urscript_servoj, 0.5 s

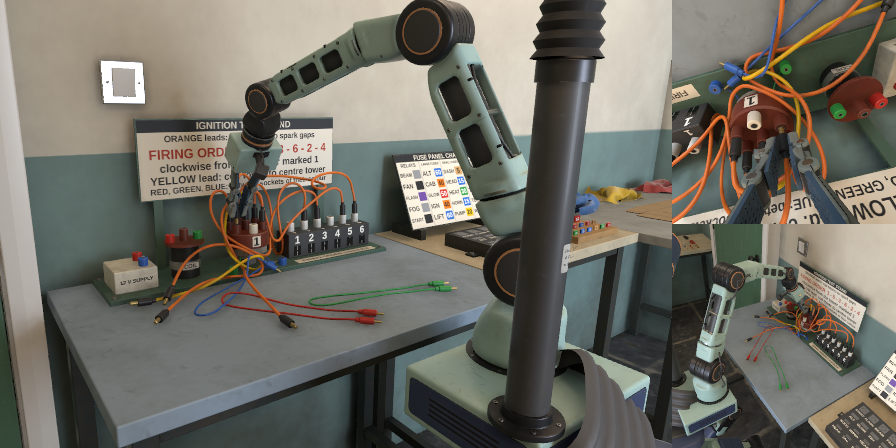R joints -28 20 -11 91 -11 38 26, 645 167 152, 54 0 -84, 0 100 0, 13. Torso joints 163. Base. Camera -398 655 387, 79 -57 -23, -58 -81 2
servoj([-0.4938, 0.3552, -0.1893, 1.5936, -0.1849, 0.6684, 0.4479])
rq_move(230)
set_torso([0.163])
set_base([0.000, 0.000, 0.0000])

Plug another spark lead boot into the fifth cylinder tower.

servoj([-0.4890, 0.3684, -0.1842, 1.5855, -0.1752, 0.6695, 0.4442])
rq_move(255)
